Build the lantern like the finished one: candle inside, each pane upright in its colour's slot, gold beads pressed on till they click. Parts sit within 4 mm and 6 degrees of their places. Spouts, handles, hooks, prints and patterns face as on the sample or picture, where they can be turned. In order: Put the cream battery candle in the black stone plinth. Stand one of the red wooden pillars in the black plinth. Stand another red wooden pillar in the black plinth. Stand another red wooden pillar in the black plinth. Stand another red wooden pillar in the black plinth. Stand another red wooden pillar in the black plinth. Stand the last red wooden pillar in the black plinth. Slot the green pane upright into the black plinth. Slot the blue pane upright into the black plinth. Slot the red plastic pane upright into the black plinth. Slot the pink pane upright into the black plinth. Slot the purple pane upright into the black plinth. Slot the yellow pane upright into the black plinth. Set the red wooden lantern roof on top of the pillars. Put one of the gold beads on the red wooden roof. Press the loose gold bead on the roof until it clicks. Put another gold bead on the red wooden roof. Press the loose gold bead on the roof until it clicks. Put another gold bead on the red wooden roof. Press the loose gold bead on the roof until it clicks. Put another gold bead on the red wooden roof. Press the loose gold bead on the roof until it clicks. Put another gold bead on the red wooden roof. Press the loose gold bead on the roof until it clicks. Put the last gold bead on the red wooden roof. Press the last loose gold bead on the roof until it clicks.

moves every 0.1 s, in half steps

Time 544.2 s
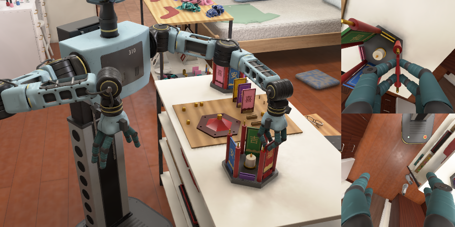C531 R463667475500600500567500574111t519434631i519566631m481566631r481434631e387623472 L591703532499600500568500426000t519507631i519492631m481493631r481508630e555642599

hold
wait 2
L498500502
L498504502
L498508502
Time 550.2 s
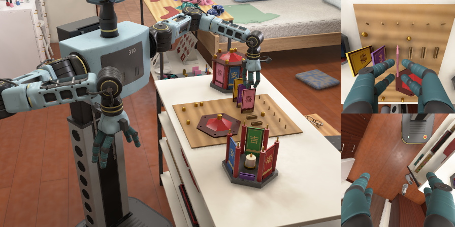C531 R463667475500600500567500574111t519434631i519566631m481566631r481434631e387623472 L594705655500600500521500402013t519515631i519486631m481485631r481514631e524634682

hold
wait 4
L498498498
hold
hold
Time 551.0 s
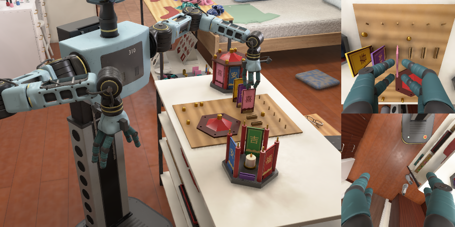C531 R463667475500600500567500574111t519434631i519566631m481566631r481434631e387623472 L594705654500600500521500402013t519515631i519486631m481485631r481514631e525634682

L496498498
hold
hold
L498498500
hold
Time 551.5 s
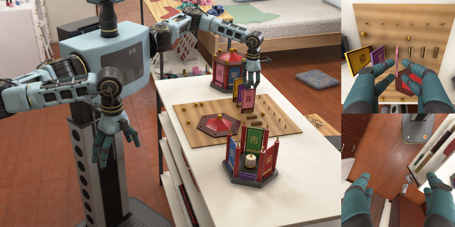C531 R463667475500600500567500574111t519434631i519566631m481566631r481434631e387623472 L594705654500600500521500402013t519515631i519486631m481485631r481514631e525634682

L496510502
L494528504500498500500
L492538506
L494538504
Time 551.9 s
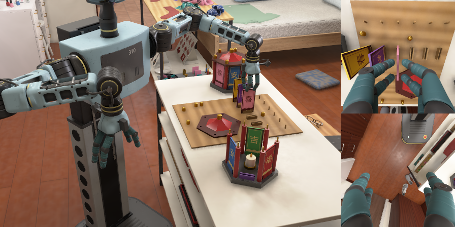C531 R463667475500600500567500574111t519434631i519566631m481566631r481434631e387623472 L594708655500600500522500402013t519515631i519486631m481485631r481514631e525634682

L496528502
L498520500
hold
hold
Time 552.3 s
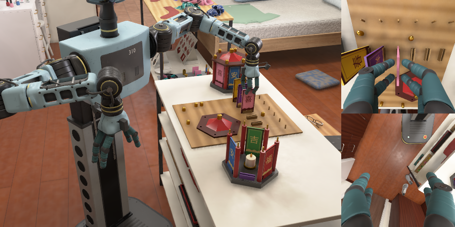C531 R463667475500600500567500574111t519434631i519566631m481566631r481434631e387623472 L594712655500600500522500402013t519515631i519486631m481485631r481514631e526634682

hold
hold
L498500502t500495500i500504500m500505500r500496500
hold
Lt500495500i500504500m500505500
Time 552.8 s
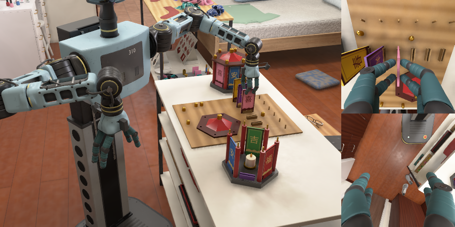C531 R463667475500600500567500574111t519434631i519566631m481566631r481434631e387623472 L594713655500600500522500402006t519511631i519488631m481489631r481512631e526634682

L498500500t500495500i500505500m500506500r500496500
Lt500495500m500506500r500496500
Lt500499499i500502500r500496500
Lt500496498i500504498m500505498r500497499
Lt500491495i500513494m500513493r500489494
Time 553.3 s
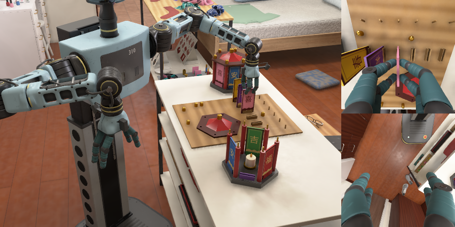C531 R463667475500600500567500574111t519434631i519566631m481566631r481434631e387623472 L594713655500600500522500402002t519509631i519490631m481491632r481509631e526634682

Lt500485493i500520489m500521488r500481489
Lt500484492i500522488m500522487r500479488
Lr500480489
L498494500
L498474500i500520489
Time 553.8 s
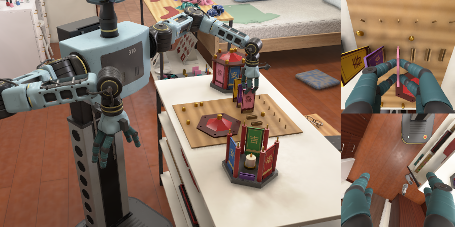C531 R463667475500600500567500574111t519434631i519566631m481566631r481434631e387623472 L594713655500600500522500402000t519507631i519492630m481493631r481508630e526634682

L498450500500502500500
L496432494500512500500
L493426486500526500500e490502506
L489432473500538500500
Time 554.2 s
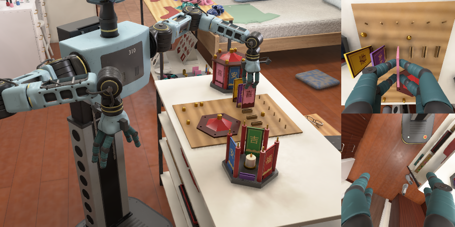C531 R463667475500600500567500574111t519434631i519566631m481566631r481434631e387623472 L594704654500600500517500401000t519507631i519492630m481493631r481508630e524633683

L486438463500546500500
L484448453500550500500
L481452445500552500500
L481458441500552500500
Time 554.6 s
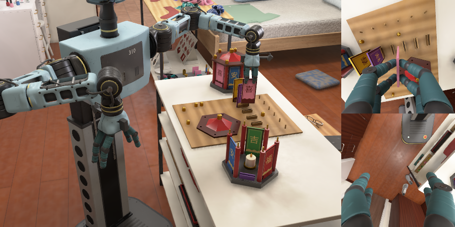C531 R463667475500600500567500574111t519434631i519566631m481566631r481434631e387623472 L592695647500600500491500400000t519507631i519492630m481493631r481508630e524634683

L479460439500554500500
L479464439500554502500
L479464439500552502500
L477466437500552502500
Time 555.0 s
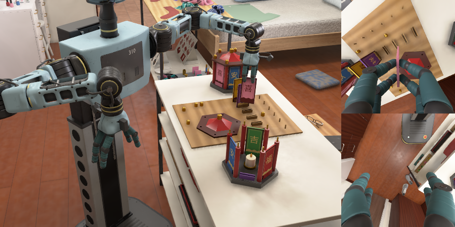C531 R463667475500600500567500574111t519434631i519566631m481566631r481434631e387623472 L589690638500600500462500407000t519507631i519492630m481493631r481508630e526633681

L477466437500552500500
L477468435500554500500
L479468437498552500500
L479468435498552500500
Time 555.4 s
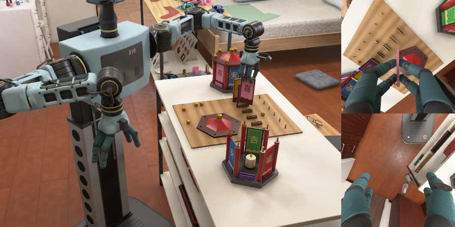C531 R463667475500600500567500574111t519434631i519566631m481566631r481434631e387623472 L586685629500600501440501420000t519507631i519492630m481493631r481508630e530633679

L479468437498552500500
L477470435500554500500
L477470437500552500500
L477470435500552500500
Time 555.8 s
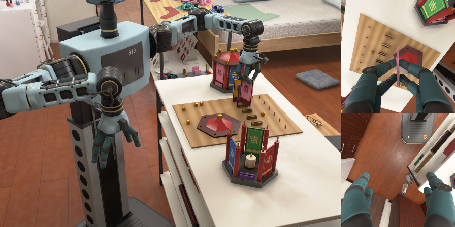C531 R463667475500600500567500574111t519434631i519566631m481566631r481434631e387623472 L583680617500600500417500444000t519507631i519492630m481493631r481508630e534633676

L477468435500552500500
L477468437500554502500
L479468437500554500500t500486493
L479468437500552500500
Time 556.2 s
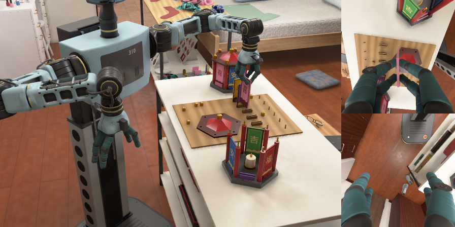C531 R463667475500600500567500574111t519434631i519566631m481566631r481434631e387623472 L579675607500600501405500470000t519507631i519492630m481493631r481508630e540634671

L479468437498552500500
L477468437498552500500
L477470437500552500500e534494454
L477470437500552500500e534490450
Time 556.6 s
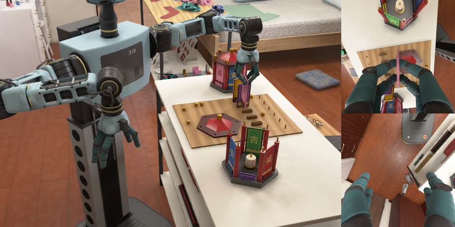C531 R463667475500600500567500574111t519434631i519566631m481566631r481434631e387623472 L576670597500600500400500498000t519507631i519492630m481493631r481508630e545634664

L479468435500552500500e532486448
L479468435500552502500
L479468437500552500500
L477470437500554500500
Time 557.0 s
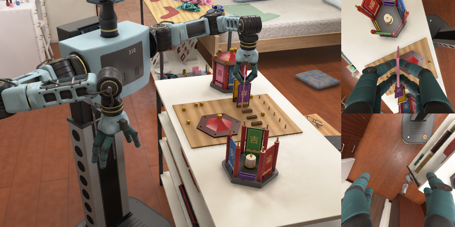C531 R463667475500600500567500574111t519434631i519566631m481566631r481434631e387623472 L573665586500600501404500527000t519507631i519492630m481493631r481508630e551631656

L477470437500554500500
L477472435498554500500
L477474433498552500500
L477480433498552500500
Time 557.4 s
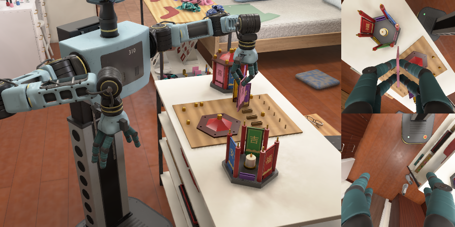C531 R463667475500600500567500574111t519434631i519566631m481566631r481434631e387623472 L571661577500600501414500551000t519507631i519492630m481493631r481508630e555630647

L477486433500550500500
L477502429500540500500
L477522429500526500500
L481548445
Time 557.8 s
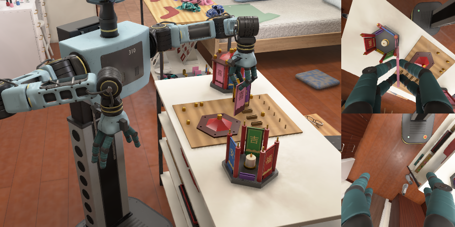C531 R463667475500600500567500574111t519434631i519566631m481566631r481434631e387623472 L567661564500600501430499572000t519507631i519492630m481493631r481508630e558629636

L486566467
L493562486498502500500
L496550498
L498530502
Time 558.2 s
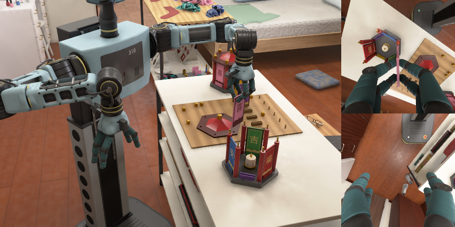C531 R463667475500600500567500574111t519434631i519566631m481566631r481434631e387623472 L565670560500600501432499574000t519507631i519492630m481493631r481508630e558632634

L498518502
hold
hold
hold
